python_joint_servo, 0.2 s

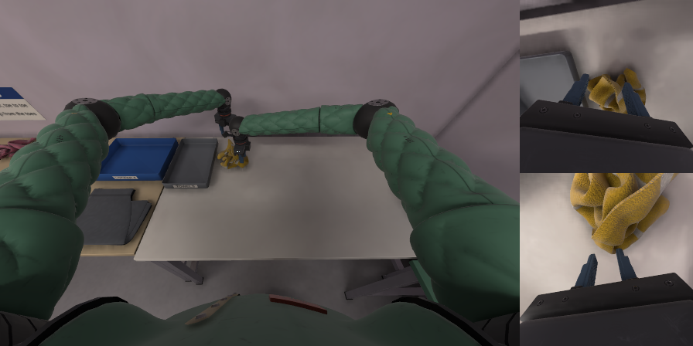R joints 82 15 -104 85 78 -72 -6, 812 92 76, 8 0 -100, 98 -19 8, 35. L joints 84 28 -100 68 89 -75 21, 967 182 117, 0 0 -100, -34 -94 0, 61. Torso joints 771. Base. Head 0 49. Camera 147 2 727, 65 0 -76, 0 -100 0
right.servo_j([1.434, 0.266, -1.815, 1.479, 1.369, -1.254, -0.104])
right.gripper.move(0.035)
left.servo_j([1.461, 0.493, -1.748, 1.187, 1.559, -1.310, 0.360])
left.gripper.move(0.061)
torso.move(0.771)
base.move(0.000, 0.000, 0.000)
head.move(0.000, 0.850)

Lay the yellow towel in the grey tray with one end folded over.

right.servo_j([1.428, 0.262, -1.816, 1.474, 1.365, -1.251, -0.104])
left.servo_j([1.449, 0.491, -1.749, 1.182, 1.552, -1.301, 0.359])
head.move(0.000, 0.847)
